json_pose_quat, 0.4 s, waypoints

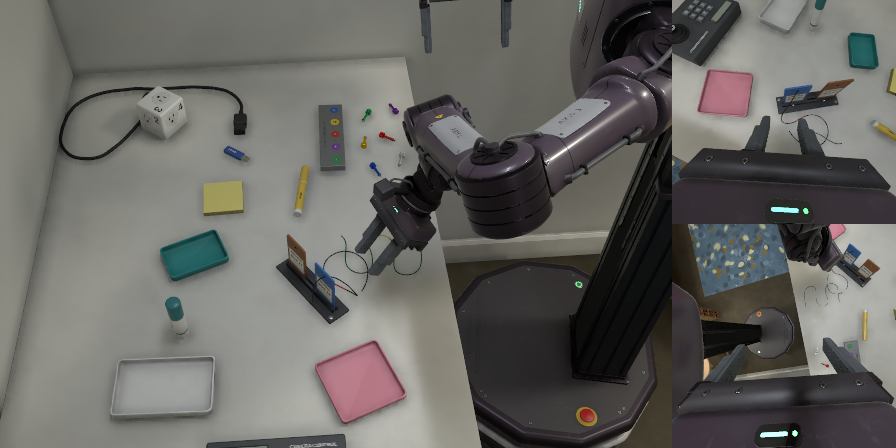R 312 19 360, -15 32 -94, 99 9 -13, 110. L 430 289 119, 49 32 -81, 55 -84 0, 39. Base. Camera 365 1060 1156, 10 -62 -78, -99 -14 -1
{"right": {"position": [0.312, 0.019, 0.360], "rotation": [0.167, -0.671, -0.719, -0.067], "gripper": 0.110}, "left": {"position": [0.430, 0.289, 0.119], "rotation": [0.089, -0.912, -0.272, -0.294], "gripper": 0.039}, "base": [0.000, 0.000, 0.000]}

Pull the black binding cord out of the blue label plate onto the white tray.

{"left": {"position": [0.461, 0.307, 0.058], "rotation": [0.086, -0.912, -0.274, -0.291], "gripper": 0.027}}
